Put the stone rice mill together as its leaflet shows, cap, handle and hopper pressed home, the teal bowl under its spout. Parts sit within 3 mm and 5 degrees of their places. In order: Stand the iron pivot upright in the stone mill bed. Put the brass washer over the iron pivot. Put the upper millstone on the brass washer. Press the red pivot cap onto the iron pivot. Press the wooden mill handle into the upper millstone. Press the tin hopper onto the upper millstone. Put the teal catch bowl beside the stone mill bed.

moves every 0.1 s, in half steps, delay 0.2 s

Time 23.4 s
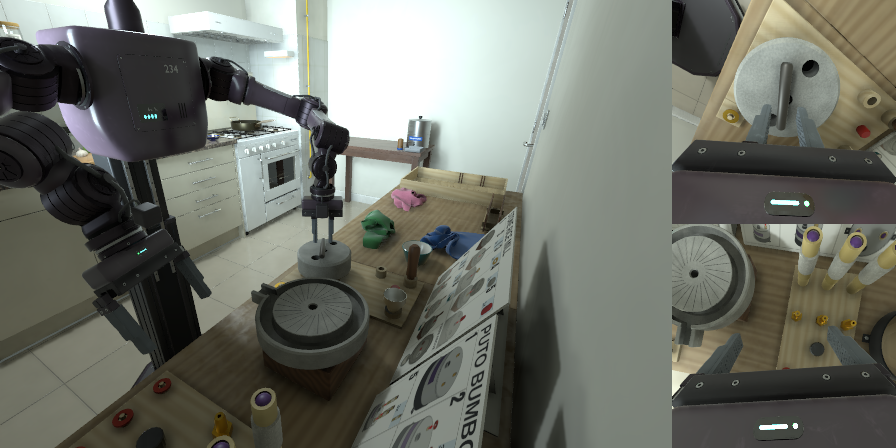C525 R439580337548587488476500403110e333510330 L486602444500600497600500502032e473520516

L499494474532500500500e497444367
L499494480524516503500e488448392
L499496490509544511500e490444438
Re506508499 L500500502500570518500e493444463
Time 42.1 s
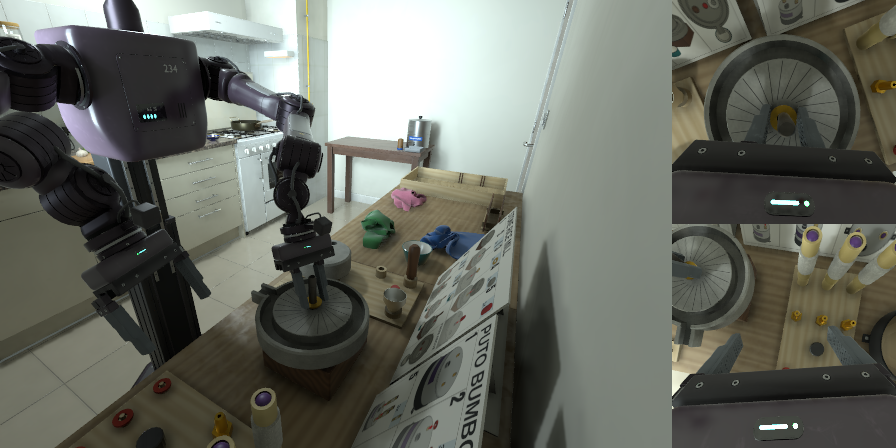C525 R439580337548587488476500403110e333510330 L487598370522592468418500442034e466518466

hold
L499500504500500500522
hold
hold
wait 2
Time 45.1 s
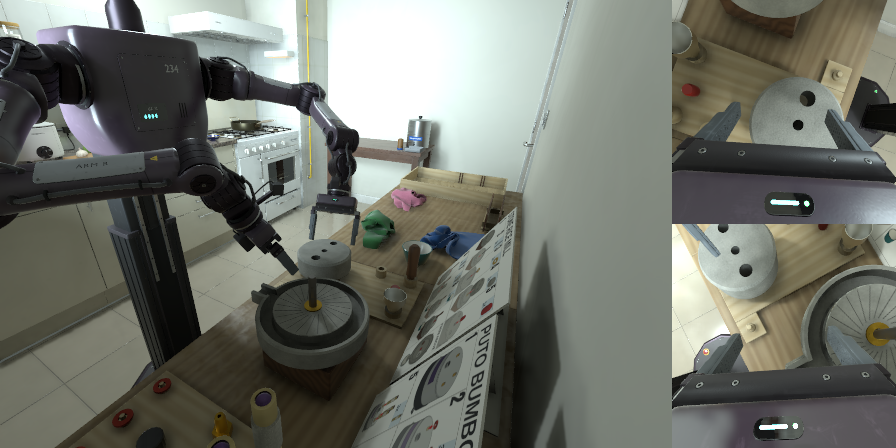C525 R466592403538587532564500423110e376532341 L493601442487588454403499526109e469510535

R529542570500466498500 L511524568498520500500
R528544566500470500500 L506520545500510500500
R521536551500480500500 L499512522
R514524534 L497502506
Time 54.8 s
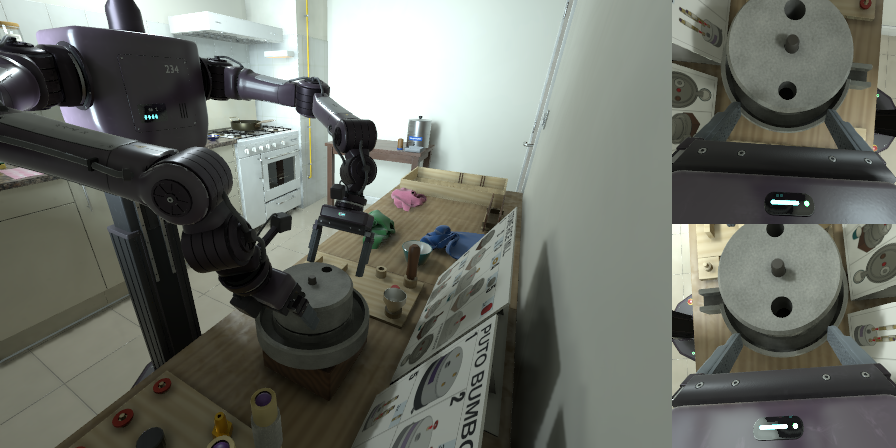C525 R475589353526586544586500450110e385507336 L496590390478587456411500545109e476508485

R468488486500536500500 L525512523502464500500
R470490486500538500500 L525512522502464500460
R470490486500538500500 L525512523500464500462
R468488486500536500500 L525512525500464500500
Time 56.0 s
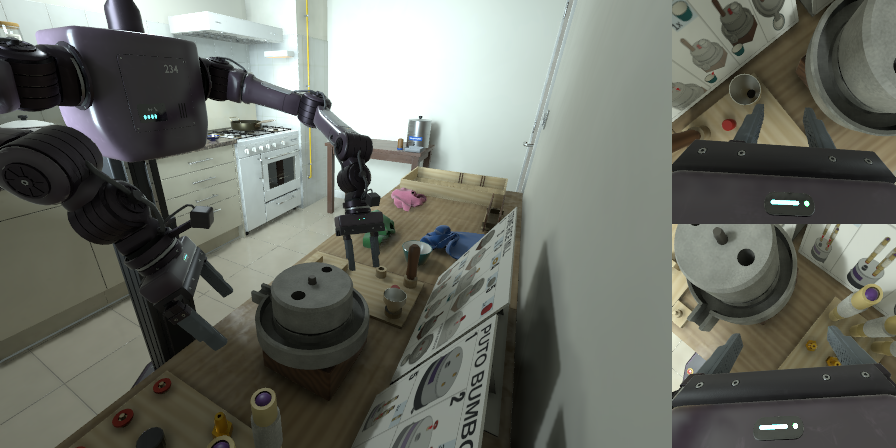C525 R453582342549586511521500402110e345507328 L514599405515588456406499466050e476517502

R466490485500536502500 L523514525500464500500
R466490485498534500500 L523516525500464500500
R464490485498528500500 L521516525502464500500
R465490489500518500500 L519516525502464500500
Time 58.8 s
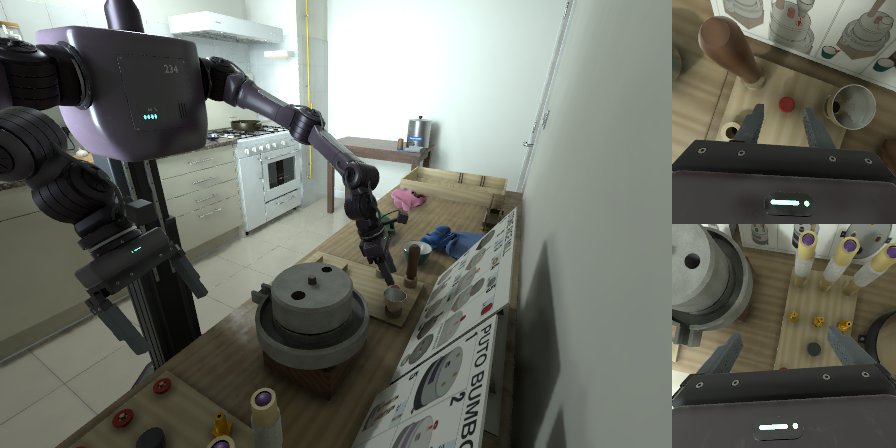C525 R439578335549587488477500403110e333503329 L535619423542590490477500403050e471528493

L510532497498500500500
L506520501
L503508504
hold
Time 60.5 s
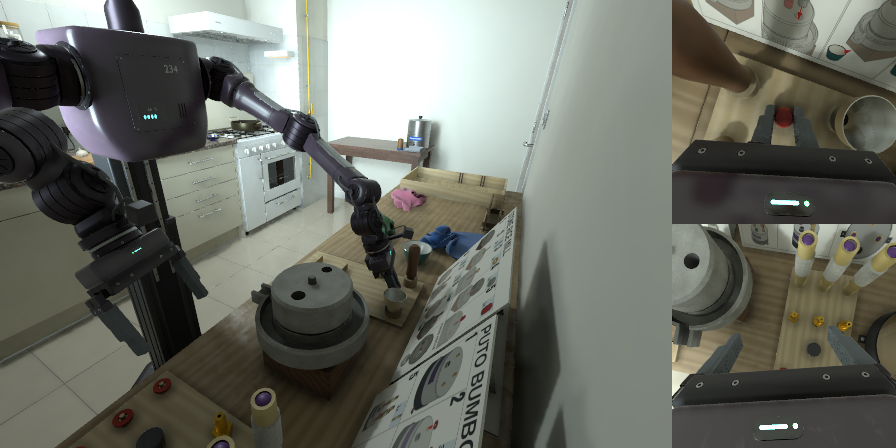C525 R439579335549587488477500403110e333504329 L538627421542590490477500403024e467531483

L465426473500518500500
L451420457500526500500
L444422450500528500500
L441426446500530502500
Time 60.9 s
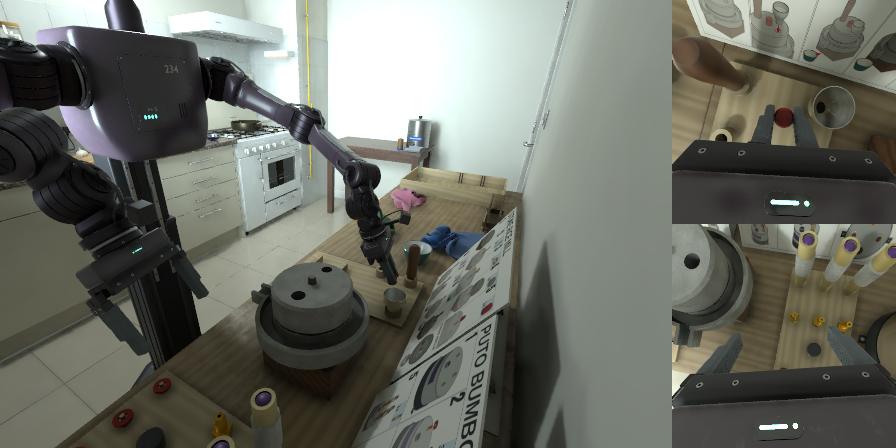C525 R439579335549587488477500403110e333504329 L534613416541590486468500405024e471527490

L439428445500532502500
L437430445500532500500
L437430445500532500500
L435434445500532502500
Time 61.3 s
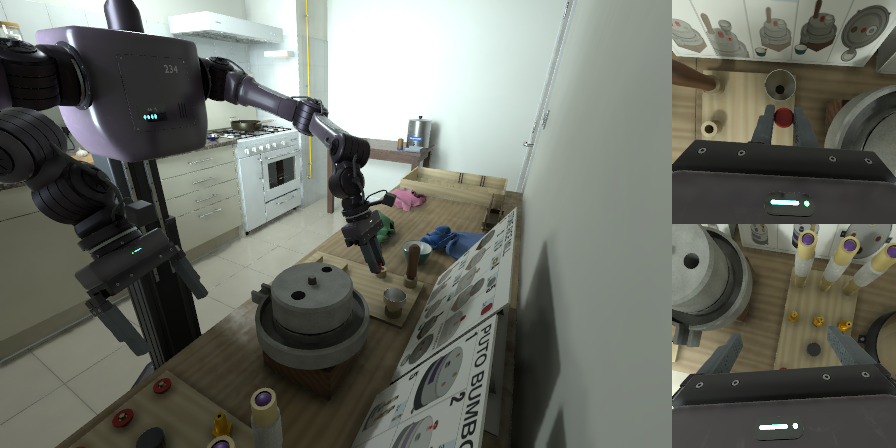C525 R439579335549587488477500403110e333504329 L521597404537590476447500415024e474521492

L433436443500532502500
L431442440500530500500
L427450438500528500500
L436464447500522500500
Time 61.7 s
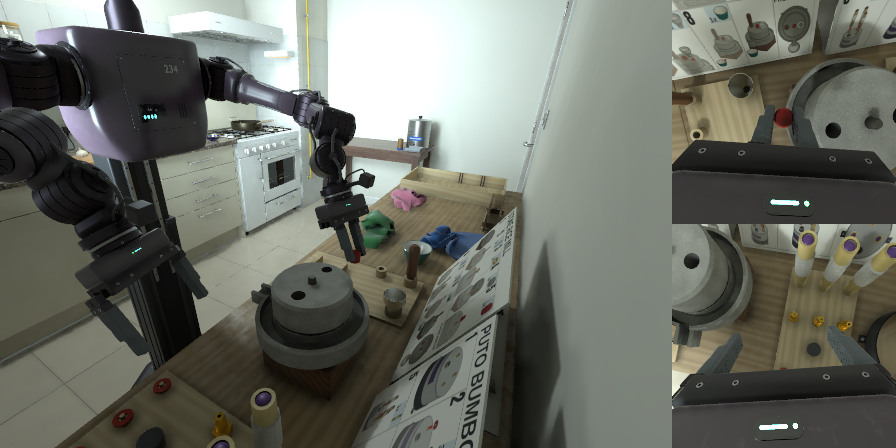C525 R439579335549587488477500403110e333504329 L506583391530590468428500431024e475516488

L453480461500512500500
L473490476
L491496493500502500500
L497498504
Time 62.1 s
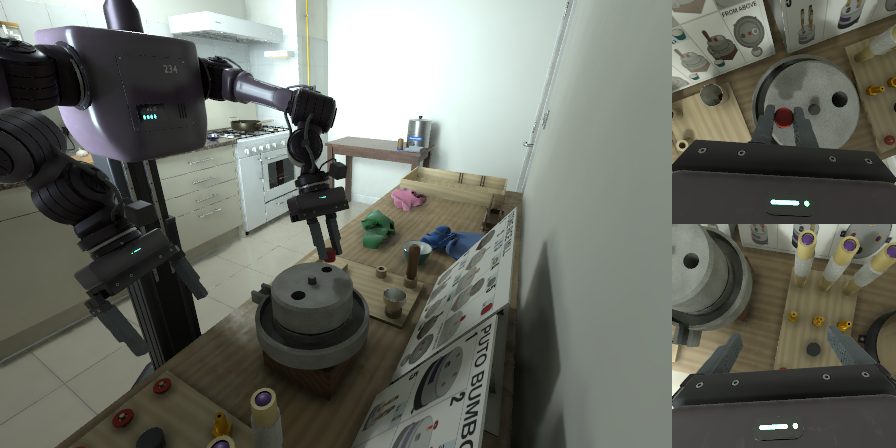C525 R439579335549587488477500403110e333504329 L494576379525590465419500441024e473513479

L499498506
hold
hold
L486500486
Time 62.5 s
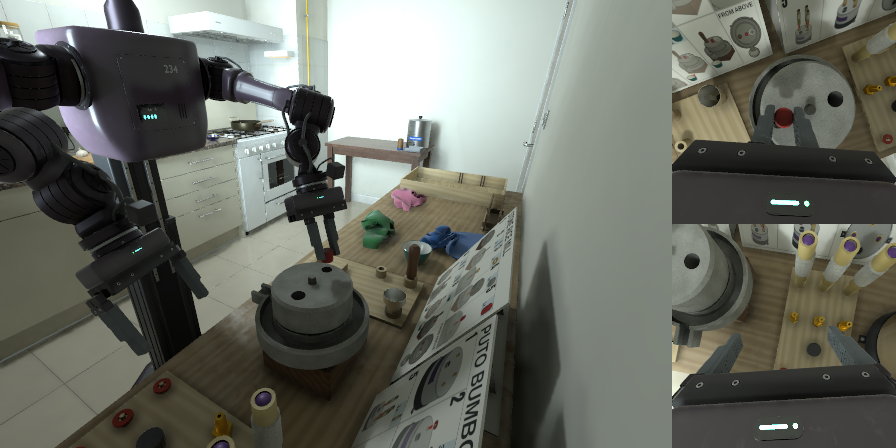C525 R439579335549587488477500403110e333504329 L493576379525590465418500442024e473513478

L476502471
L470506464498500500500
L470510468
L480514483
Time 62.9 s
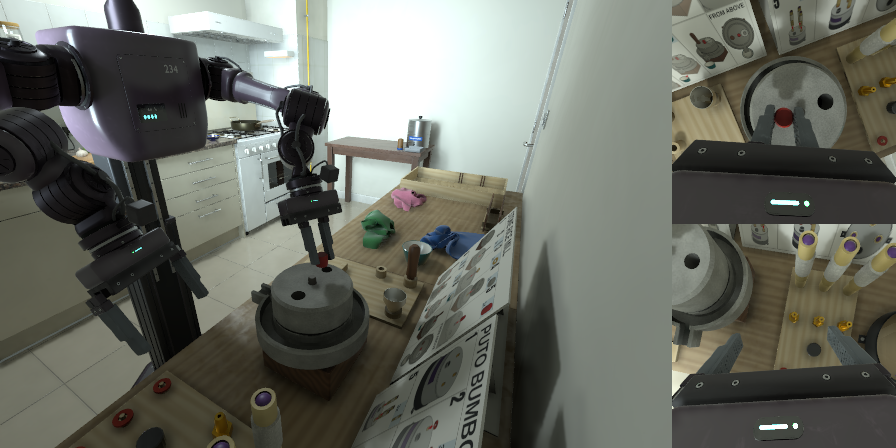C525 R439579335549587488477500403110e333504329 L490577374525590465419500442024e472513474

L494518497
L499520504
L499518504
L500516502
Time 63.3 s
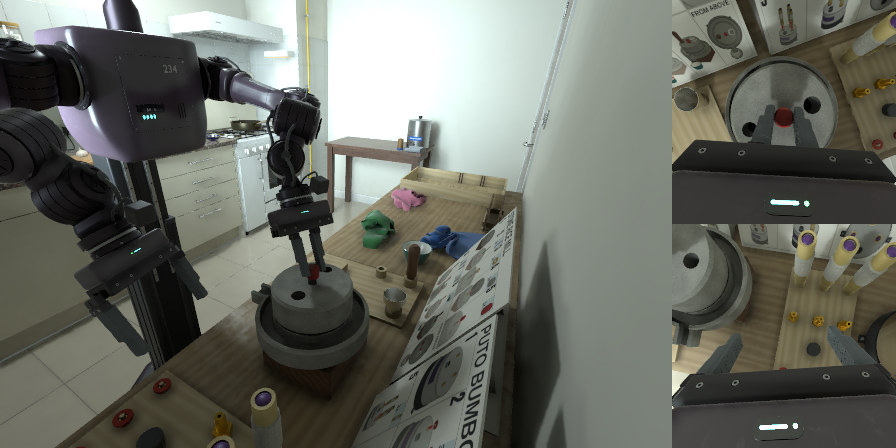C525 R439579335549587488477500403110e333504329 L487581370525590464419500442024e470515470

L498518502
L499518504
L501524504
L501524504
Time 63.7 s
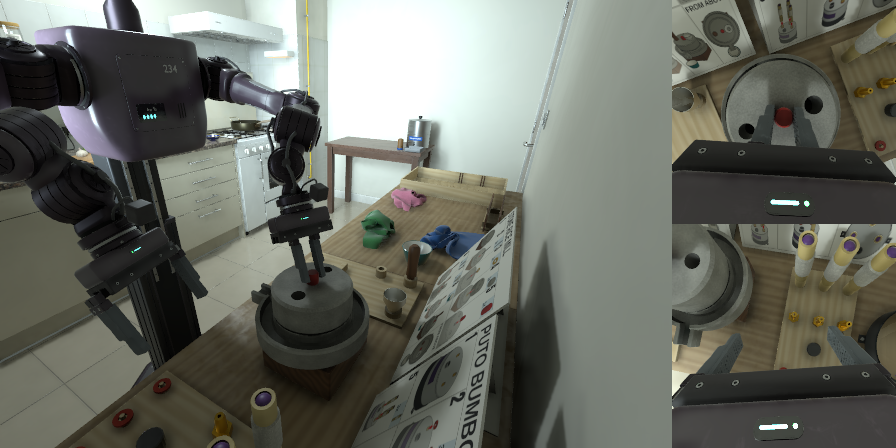C525 R439578335549586488477500403110e333504329 L487584370525590464419499442024e469516470

hold
hold
hold
L501516504
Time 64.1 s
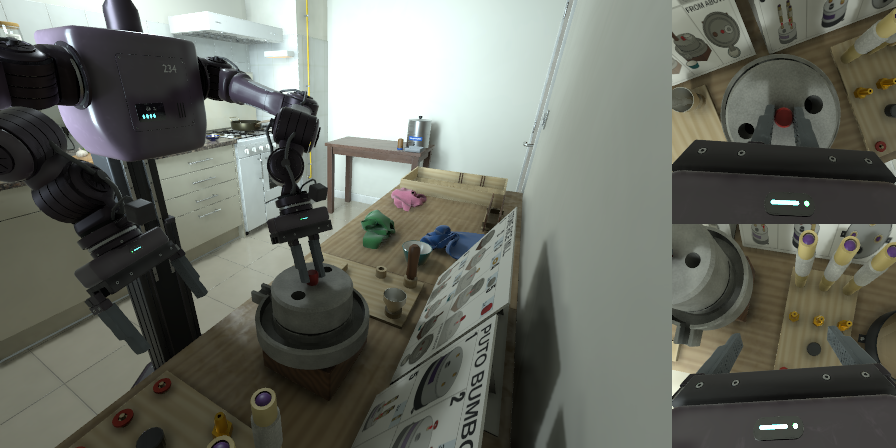C525 R439579335549586488477500403110e333504329 L486584370526589463419499442024e469516470

L501508504
L501498504
L501492504
L501490504
hold
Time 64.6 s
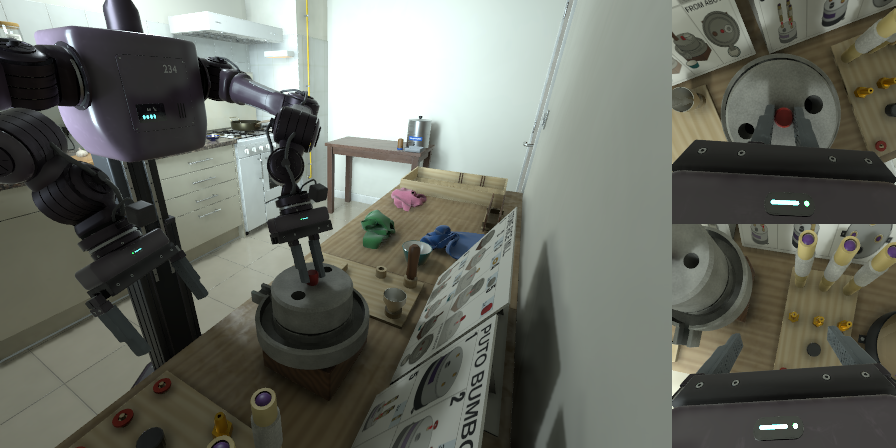C525 R439579335549587488477500403110e333504329 L486584370525590464418499442024e469516470

hold
hold
L501490504500500500522
hold
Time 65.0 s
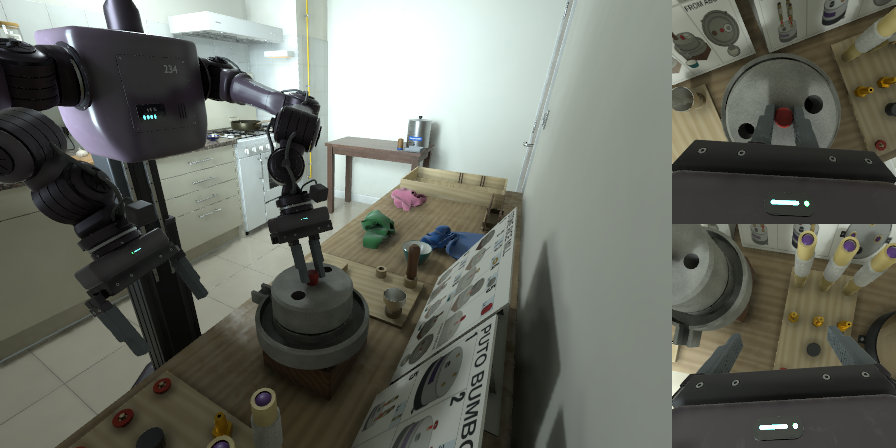C525 R439579335549587488477500403110e333504329 L486584370525590464418499442024e469516470

hold
hold
hold
hold
hold
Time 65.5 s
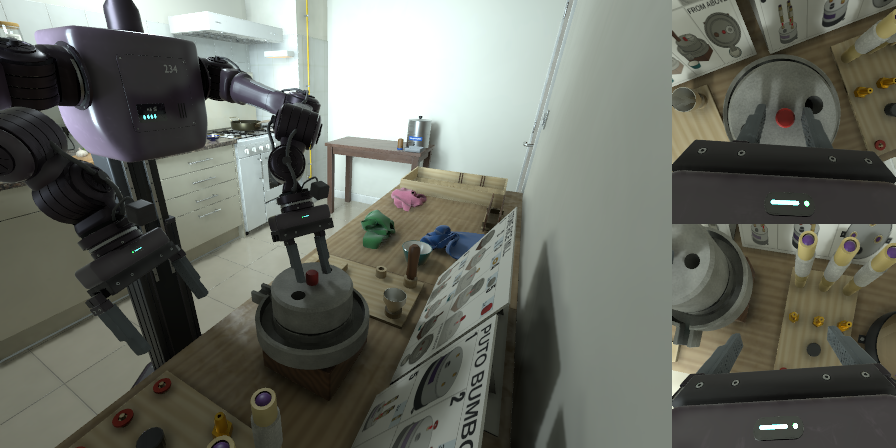C525 R439579335549587488477500403110e333504329 L487583370525590464418499442045e469515470

hold
hold
hold
L496480512500500500512
L499462522500498500500
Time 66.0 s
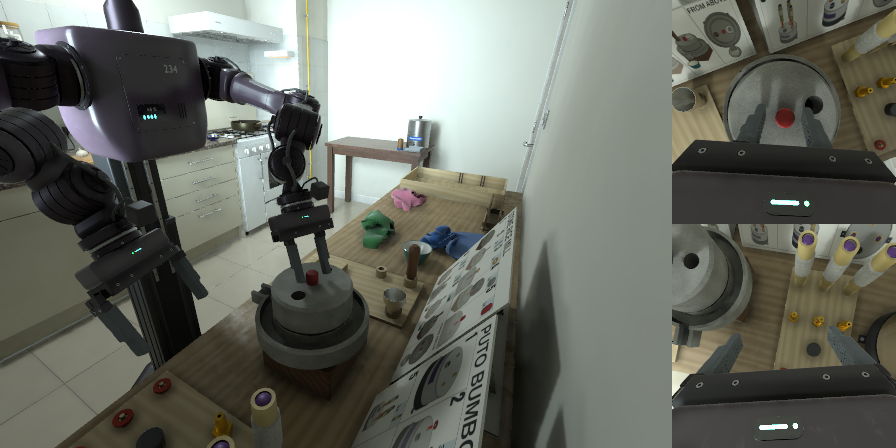C525 R439579335549587488477500403110e333504329 L487583370525590464418500442046e469515470

L518464545500494500500
L544478566500490500500
L560494579500486500500
L568506582500482500500
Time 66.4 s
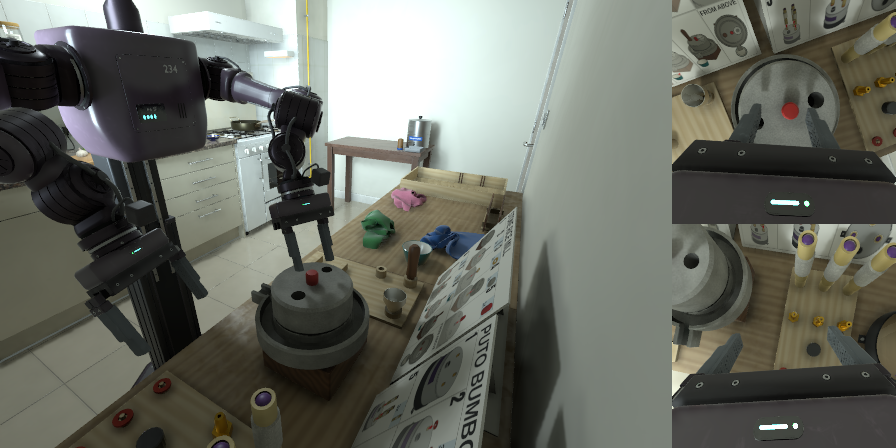C525 R439579335549587488477500403110e333504329 L487578373525590464419500441057e472514474

L570514580500480500500
L572516578500480500500
L570518578500480500500
L570518580500480500500
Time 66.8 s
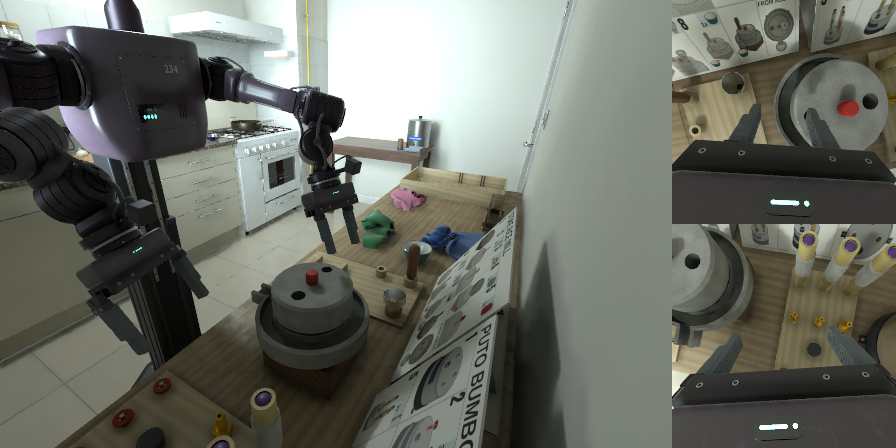C525 R439579335549587488477500403110e333504329 L503578392530590469428500431058e475514488

L572518580500480500500
L572516580500480500500
L572514580500480500500
L570512580500480500500
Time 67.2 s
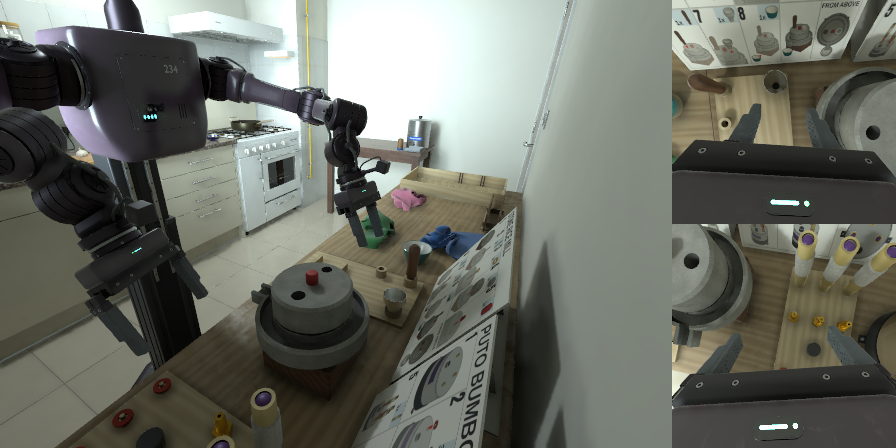C525 R439579335549587488477500403110e333504329 L519582409534590474440500420058e476515500

L570516580500482498500
L567518571500484498500
L551520553500488500500
L534520533
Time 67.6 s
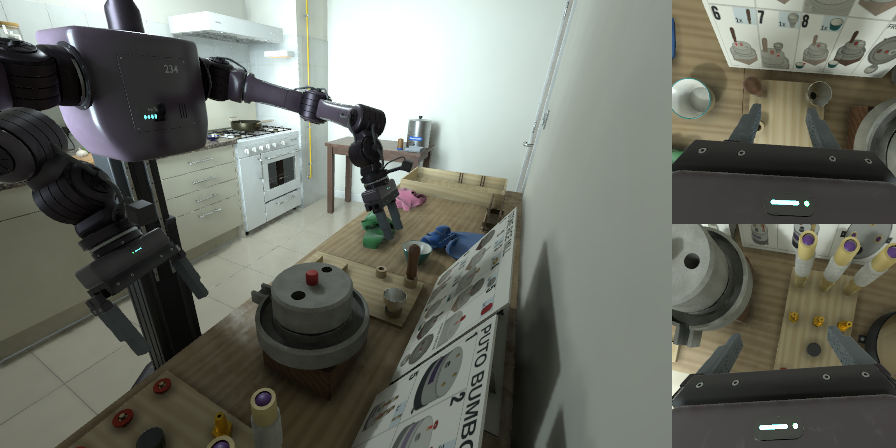C525 R439579335549587488477500403110e333504329 L536586427538590479452500412058e476515508

L516512514
hold
hold
L498498502
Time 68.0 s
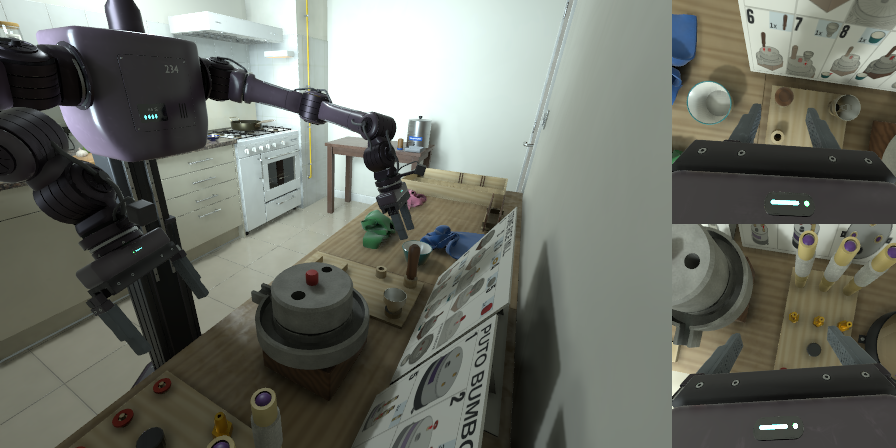C525 R439579335549587488477500403110e333504329 L545590434539590481457500410058e476515509

L500502502
L504514499
L511530495
L515542494
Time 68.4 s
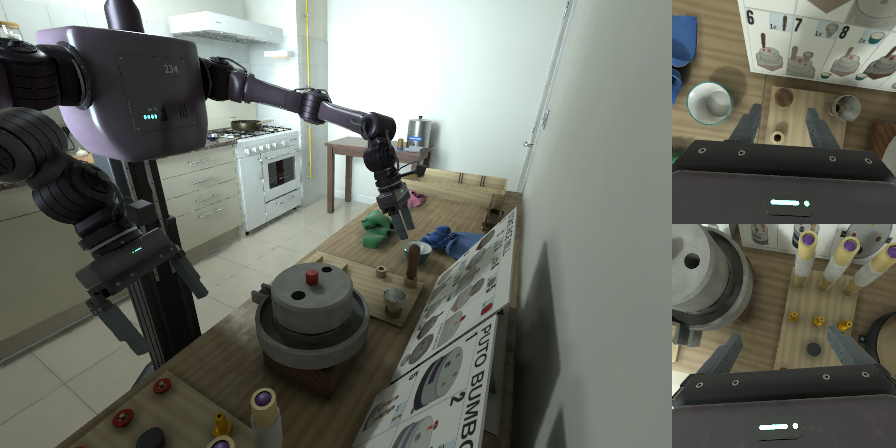C525 R439579335549587488477500403110e333504329 L545590434539590481457500410058e476515509

L517546492
L517546492
L517544494500500498500
L513536496
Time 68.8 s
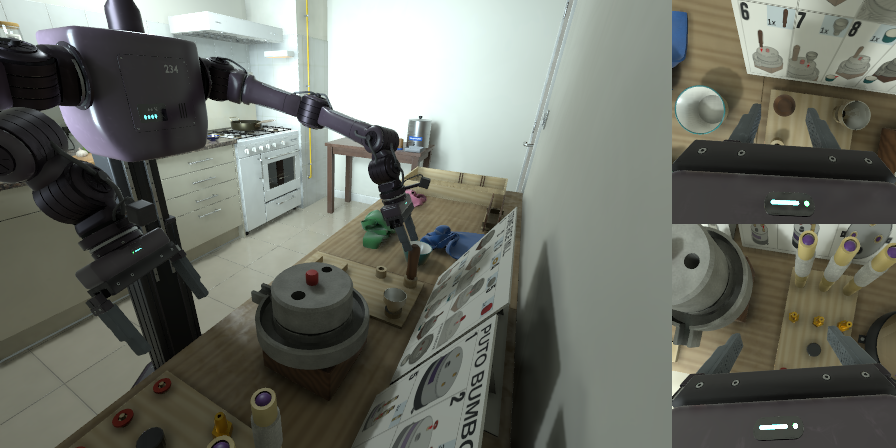C525 R439579335549587488477500403110e333504329 L548599433539590481457500410058e475518503

L508522497
L504510501
hold
hold
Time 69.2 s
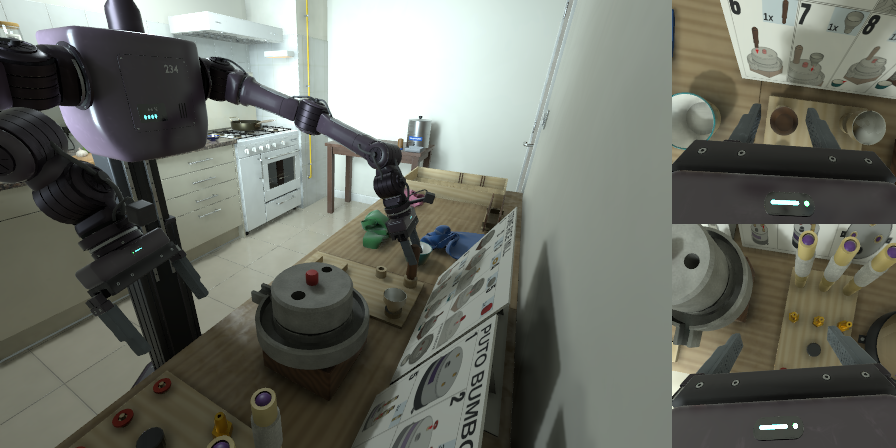C525 R439579335549587488477500403110e333504329 L552607431539590482457500410058e474521496

hold
L497498504500500500460
L498498502500500500460
L498498502498500500460
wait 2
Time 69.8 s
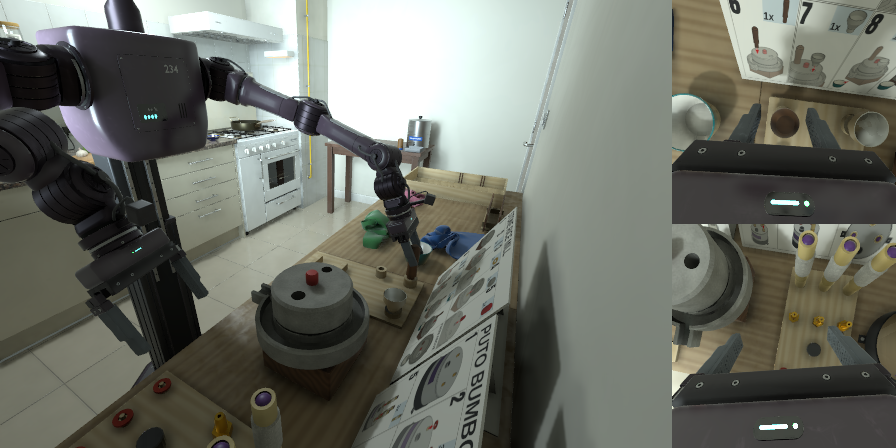C525 R439579335549587488477500403110e333504329 L552608431539590482457500410058e474522495

L497496504500500500460
L497498504500500500468
L498498502
L496488501
